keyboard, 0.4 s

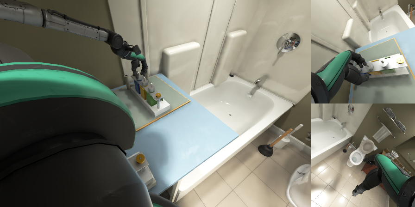R 584 42 -139, 0 100 0, 76 0 65, 96, tips 15 -12 123, 21 106 124, 4 106 125, -13 107 122, -28 104 102. L -89 334 576, 0 100 1, -59 0 -81, 27, tips 15 -25 124, 24 -67 125, 6 -67 125, -10 -40 66, -21 -39 59. Base. Head 50 42. Camera 554, -2 69 73, 100 3 0

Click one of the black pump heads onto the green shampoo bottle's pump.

L> a34 f16 s52 e16 x27 thumb 2 -23 -6 index -2 12 -2 middle -2 12 -4 ring 0 0 -4 little 0 0 -3
